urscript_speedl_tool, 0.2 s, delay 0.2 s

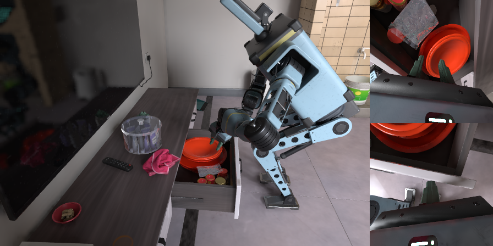R 316 791 1379, -26 96 -8, -27 0 96, 0. L 138 722 1138, -22 94 25, -63 -34 70, 38. Base. Camera 1182, -1 46 89, 100 3 0

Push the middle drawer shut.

speedl(in_tool([0.154, 0.069, 0.070, -0.09, 0.36, 0.17]), a=5) # right
rq_move(255) # right
speedl(in_tool([0.000, 0.000, 0.000, 0.00, 0.00, 0.00]), a=5) # left
rq_move(168) # left
set_base([0.000, 0.000, 0.00])
